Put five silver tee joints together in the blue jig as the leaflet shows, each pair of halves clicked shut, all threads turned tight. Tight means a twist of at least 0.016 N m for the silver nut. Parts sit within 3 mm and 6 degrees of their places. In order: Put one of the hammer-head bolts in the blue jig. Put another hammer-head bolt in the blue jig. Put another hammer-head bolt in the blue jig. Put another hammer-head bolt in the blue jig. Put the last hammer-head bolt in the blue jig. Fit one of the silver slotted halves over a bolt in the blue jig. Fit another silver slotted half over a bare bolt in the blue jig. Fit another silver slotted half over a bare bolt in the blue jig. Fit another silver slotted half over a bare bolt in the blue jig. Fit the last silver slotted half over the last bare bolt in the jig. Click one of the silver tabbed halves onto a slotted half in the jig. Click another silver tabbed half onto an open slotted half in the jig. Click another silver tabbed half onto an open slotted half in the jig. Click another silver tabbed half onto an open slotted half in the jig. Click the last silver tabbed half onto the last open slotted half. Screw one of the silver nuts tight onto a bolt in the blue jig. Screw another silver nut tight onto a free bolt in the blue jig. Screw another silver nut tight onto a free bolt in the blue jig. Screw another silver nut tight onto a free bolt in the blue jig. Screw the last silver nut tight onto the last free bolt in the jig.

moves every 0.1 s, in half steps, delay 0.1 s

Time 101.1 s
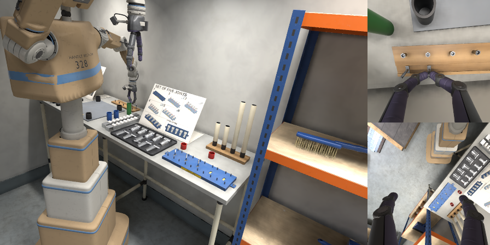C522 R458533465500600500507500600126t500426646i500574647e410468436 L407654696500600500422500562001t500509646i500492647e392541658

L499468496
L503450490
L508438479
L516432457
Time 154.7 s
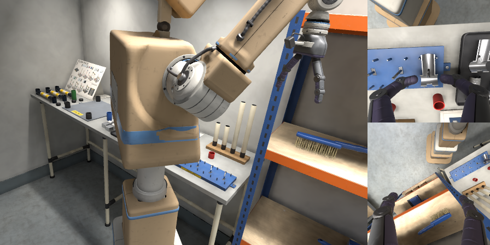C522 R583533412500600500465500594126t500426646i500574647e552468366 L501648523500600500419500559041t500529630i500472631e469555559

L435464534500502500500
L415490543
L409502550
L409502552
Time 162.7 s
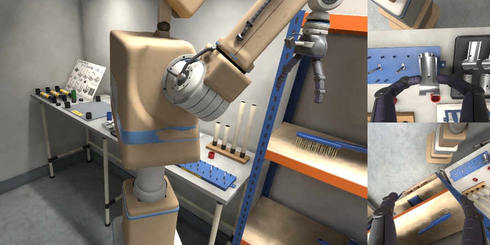C522 R583533412500600500465500594126t500426646i500574647e552468366 L506644519500600499418501558027t500522630i500479630e476554558

L565494452500502500500e602492470
L551506460500502500500e578494472
L530514473e548502478
L514516487e523506486
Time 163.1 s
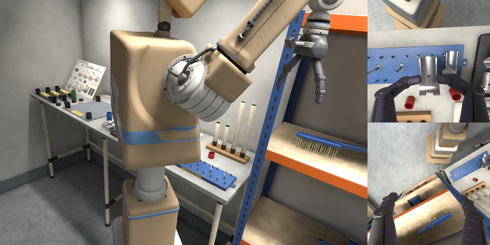C522 R584534412500600500465500594126t500426646i500574647e552468366 L517646511500600500419500559027t500522630i500479630e493554553

L504512495
hold
hold
hold
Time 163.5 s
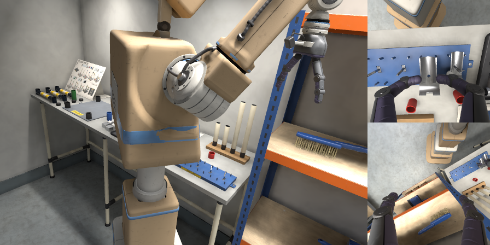C522 R583533412500600500465500594126t500426646i500574647e552468366 L518648511500600500419500559027t500522630i500479630e493555552

hold
L499498498
L499500498
L499504498
L499504498
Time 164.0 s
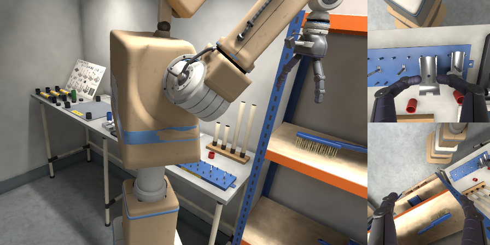C522 R583533412500600500465500594126t500426646i500574647e552468366 L518649511500600500419500559027t500522630i500479630e493555552

L499504498
L499504498
L497506497
L499506498
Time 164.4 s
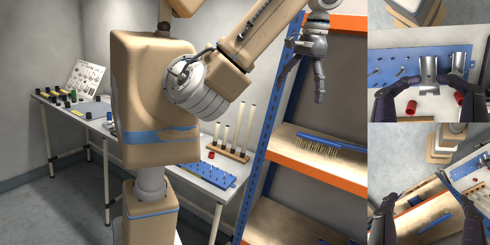C522 R583533412500600500465500594126t500426646i500574647e552468366 L518650511500600500419500559027t500522630i500479630e493556551

L499506498
L499508498
L499508498
L499508498
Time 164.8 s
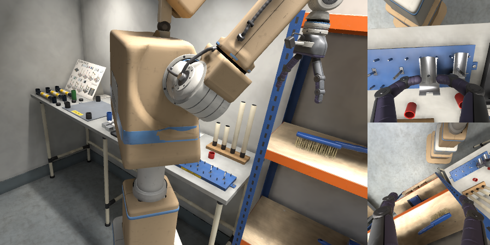C522 R583533412500600500465500594126t500426646i500574647e552468366 L518653511500600500419500559027t500522630i500479630e493557551

L499508498
L499508498
L498506499
L498506499
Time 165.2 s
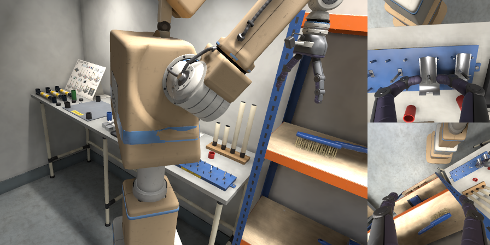C522 R583533412500600500465500594126t500426646i500574647e552468366 L518655511500600500419500559027t500522630i500479630e493559550

L499508498
L497508497
L497508497
L498508499
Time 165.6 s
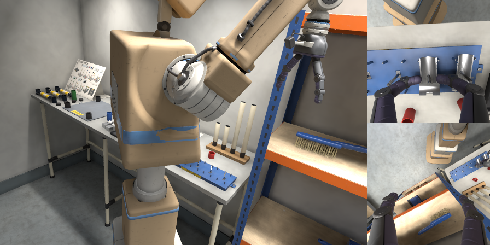C522 R583533412500600500465500594126t500426646i500574647e552468366 L518657511500600500419500559027t500522630i500479630e492560550

L501508498
L499508498
L499508498
L499504498
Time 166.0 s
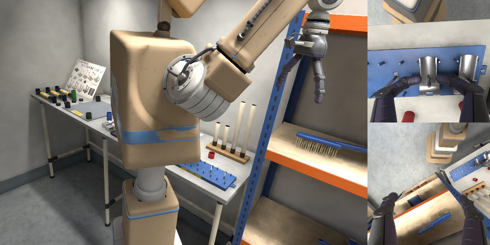C522 R583533412500600500465500594126t500426646i500574647e552468366 L518660511500600500419500559027t500522630i500479630e492561549

L499500498
L499496498
hold
hold
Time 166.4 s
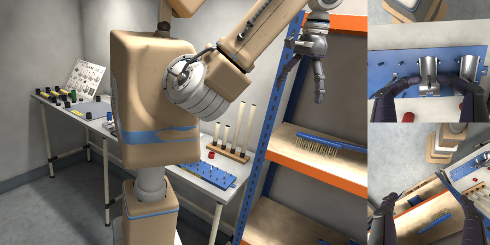C522 R583533412500600500465500594126t500426646i500574647e552468366 L518660511500600500419500559027t500522630i500479630e492561549

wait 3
Lt500496499i500506498
Lt500499500i500502500
Lt500501500i500499500
Lt500504500i500496500
Lt500506501i500494500
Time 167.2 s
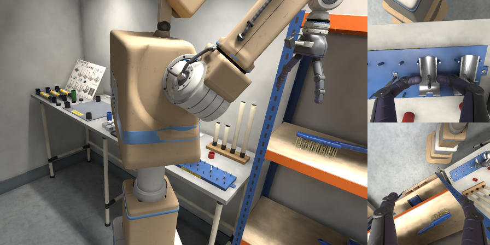C522 R583533412500600500465500594126t500426646i500574647e552468366 L518660511500600500419500559027t500523630i500479631e492561549

Lt500506500i500494500
Lt500503500
hold
hold
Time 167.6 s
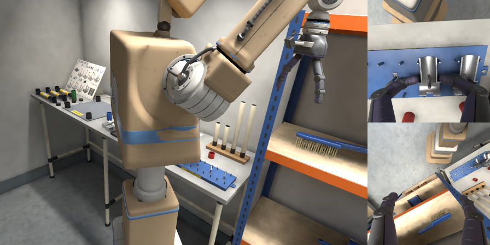C522 R583533412500600500465500594126t500426646i500574647e552468366 L518660511500600500419500559040t500529630i500472631e492561549

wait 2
L498492499
L498482499
L499466498
L496448501502502501500
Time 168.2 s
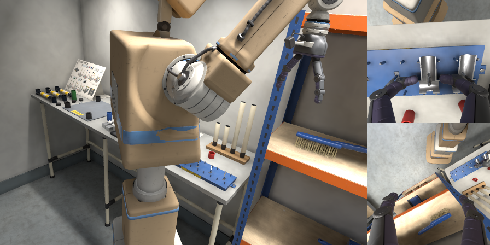C522 R583533412500600500465500594126t500426646i500574647e552468366 L518656511500600500419500559040t500528630i500472631e492560550

L490430507502512501500
L477426514500526500500
L461448527499546502500
L450474538499564502500
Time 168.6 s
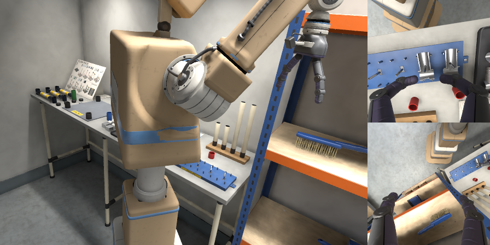C522 R583533412500600500465500594126t500426646i500574647e552468366 L513643514501600500432500573040t500528630i500472631e488552556

L445492541499570502500
L443498540500570500500
L445500541500570500500
L448500539500570500500
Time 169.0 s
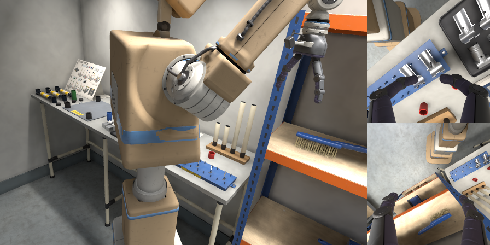C522 R583533412500600500465500594126t500426646i500574647e552468366 L502643524500600500478500598040t500528630i500472631e473547561

L446498539500570500500
L446496537500568500500
L446494537500570500500
L444494536500572500500
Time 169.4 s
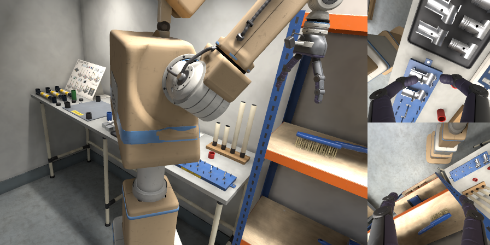C522 R583533412500600500465500594126t500426646i500574647e552468366 L490643533500600500529500596040t500528630i500472631e457542563

L444496538500572500500
L444500536500570500500
L443500534501568498500
L441500533501570498500
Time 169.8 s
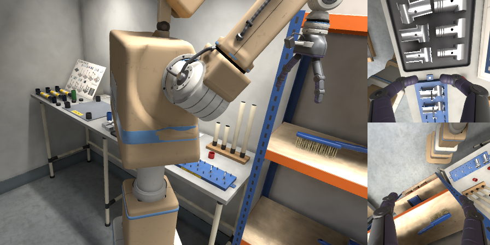C522 R583533412500600500465500594126t500426646i500574647e552468366 L478643541500600500573500568040t500528630i500472631e443535562

L441500533500570500500
L443500532500570500500
L443498532501570498500
Re500500506 L442494530501572498500e455476481
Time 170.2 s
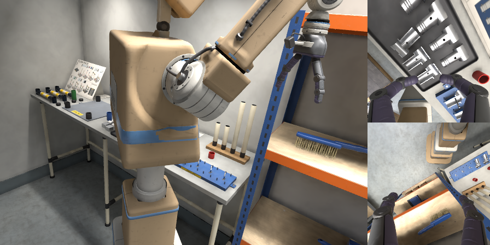C522 R583533412500600500465500594126t500426646i500574647e552468366 L466643549500600500597500523040t500528630i500472631e434529559

L442494530500570500500
L443498528500570500500
L444510528500568500500
L449526525501564498500
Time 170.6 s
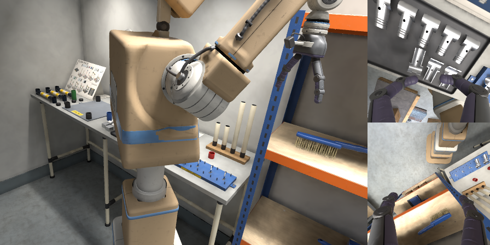C522 R583533412500600500465500594126t500426646i500574647e552468366 L454644556500600500596500472040t500528630i500472631e427525556

L464542517501546498500
L479546509500524500500
L491536502502510501500
L499520498502504501500
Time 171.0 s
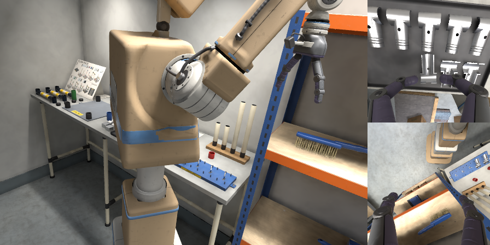C522 R583534412500600500465500594126t500426646i500574647e552468366 L449654559500600500587500451040t500528630i500472631e432529558

L497506495
hold
hold
hold
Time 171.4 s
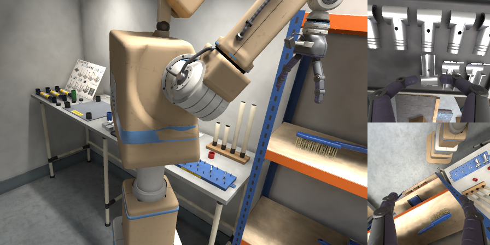C522 R583533412500600500465500594126t500426646i500574647e552468366 L449655558500600500587500450040t500528630i500472631e433530559

L500506500
L501514498501500498500
L499522498
L499528498
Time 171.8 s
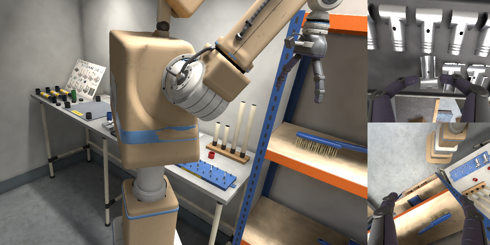C522 R583533412500600500465500594126t500426646i500574647e552468366 L449658559500600500587500450040t500528630i500472631e435533559

L499526498
L499518498
L499512498
L501506498
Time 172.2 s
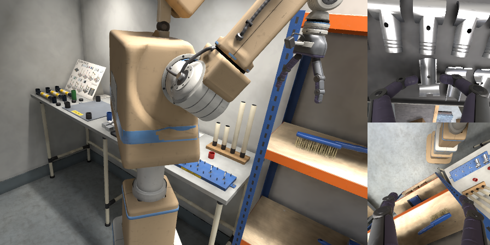C522 R583533412500600500465500594126t500426646i500574647e552468366 L449663559500600500587500450040t500528630i500472631e439537560

L501500498
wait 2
Lt500492500i500505500
hold
Li500505500
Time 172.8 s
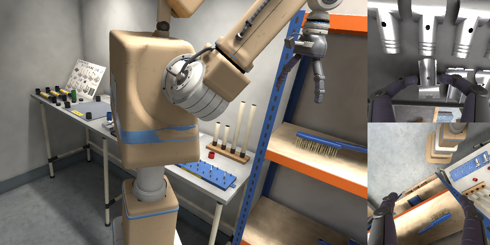C522 R583533412500600500465500594126t500426646i500574647e552468366 L449664559501600500587500450034t500525631i500474631e440538560

Lt500502500i500501500
Lt500501498i500504498
L499498498t500499498i500507497
Lt500496497i500508496
Lt500498499i500504499
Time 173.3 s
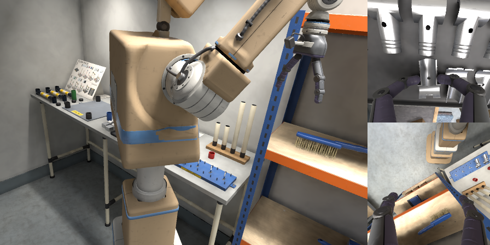C522 R583533412500600500465500594126t500426646i500574647e552468366 L449664559501600500587500450029t500523629i500478629e439538560

L499492498t500497500
L499484498
L501468496t500497500i500504500
L501450496t500496499i500506499
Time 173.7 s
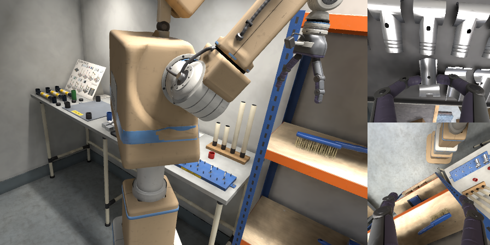C522 R583533412500600500465500594126t500426646i500574647e552468366 L449660559501600500587500450027t500522630i500479630e437535560

L509436490499490502500t500495498i500507498
L524422482499474502500t500494498i500508497
L543432471500456500500t500494497i500509496
L563460459500440500500
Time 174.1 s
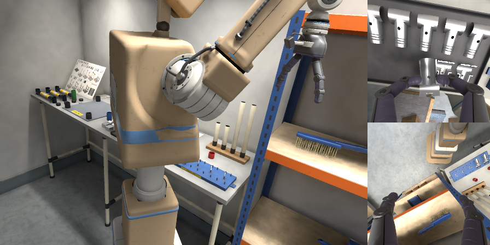C522 R583533412500600500465500594126t500426646i500574647e552468366 L454646555500600501594500467026t500522630i500479631e429526557

L575486454500430500500
L577500453500426500500
L575504452500426500500
L574502452500426500500
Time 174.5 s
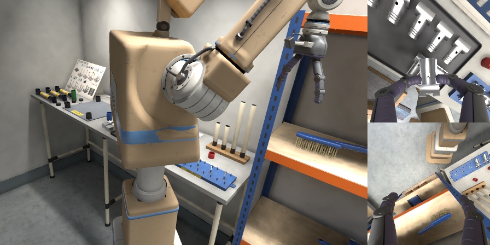C522 R583534412500600500465500594126t500426646i500574647e552468366 L471645546500600500598500519026t500522630i500479631e438532560

L574500452500426500500
L574498452500426500500
L571498453499428502500
L572498451500426500500e589536502
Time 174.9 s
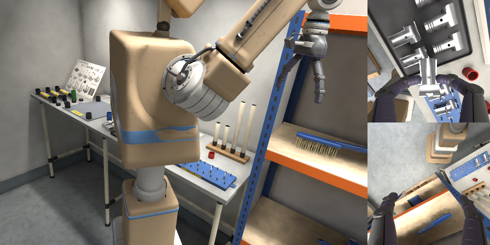C522 R583533412500600500465500594126t500426646i500574647e552468366 L487646536500600500574500567026t500522630i500479631e453542563

L570496451500426500500
L568496448500426500500
L567496446501426502500
L567496444502424501500
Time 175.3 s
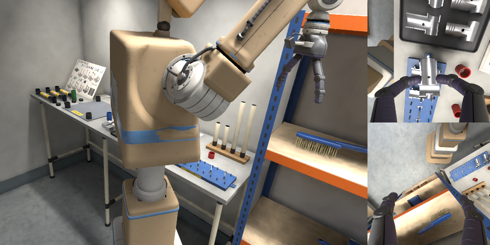C522 R583533412500600500465500594126t500426646i500574647e552468366 L502646525500600500527500596026t500522630i500479631e473549561

L565494443500426500500
L564494441500426500500
L564492443500426500500e589508462
L564488443502424501500e592494459
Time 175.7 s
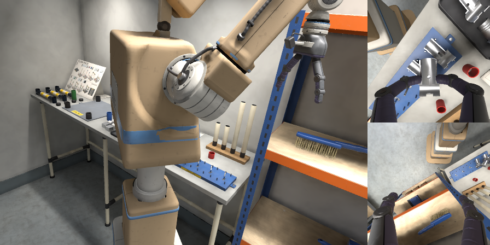C522 R583533412500600500465500594126t500426646i500574647e552468366 L516645513500600500473500596026t500522630i500479631e491553554

L558488448502428501500e585486457
L554490448501432498500e574484456
L548498455501440498500e561488459
L539508465500450500500
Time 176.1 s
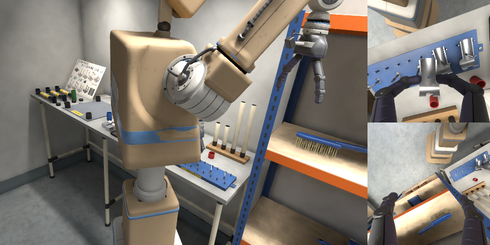C522 R583533412500600500465500594126t500426646i500574647e552468366 L528644502500600500430500571026t500522630i500479631e507551544

L525514478500466500500
L511516489501484498500
L504512495501494498500
hold
